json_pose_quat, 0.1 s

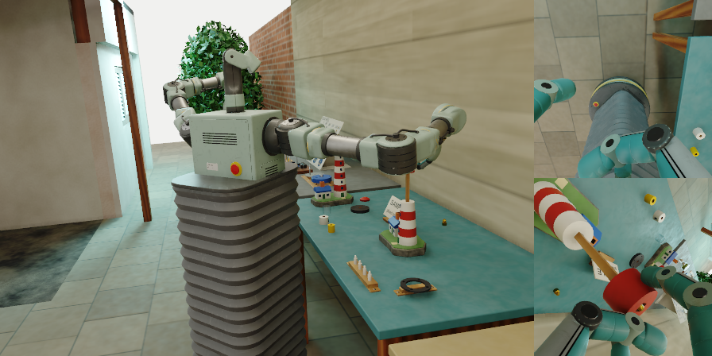R 318 -492 301, 35 59 -73, 38 62 68, 41, tips 0 27 108, 27 12 149, -27 12 150. L 474 400 387, -1 0 -100, 96 -28 -1, 77, tips 0 -27 104, 49 -28 147, -49 -28 146. Base. Camera -1108 -970 643, 78 59 -23, 59 -81 -7
{"right": {"position": [0.318, -0.492, 0.301], "rotation": [0.095, 0.251, 0.896, 0.353], "gripper": 0.041, "thumb": [0.000, 0.027, 0.108], "index": [0.027, 0.012, 0.149], "middle": [-0.027, 0.012, 0.150]}, "left": {"position": [0.474, 0.400, 0.387], "rotation": [0.002, -0.801, -0.599, 0.002], "gripper": 0.077, "thumb": [0.000, -0.027, 0.104], "index": [0.049, -0.028, 0.147], "middle": [-0.049, -0.028, 0.146]}, "base": [0.000, 0.000, 0.000]}

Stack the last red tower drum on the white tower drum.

{"right": {"position": [0.317, -0.493, 0.261], "rotation": [0.095, 0.252, 0.896, 0.353], "gripper": 0.027, "thumb": [0.000, 0.027, 0.107], "index": [0.013, 0.009, 0.146], "middle": [-0.013, 0.009, 0.146]}, "left": {"thumb": [0.000, -0.027, 0.106], "index": [0.049, -0.027, 0.147]}}
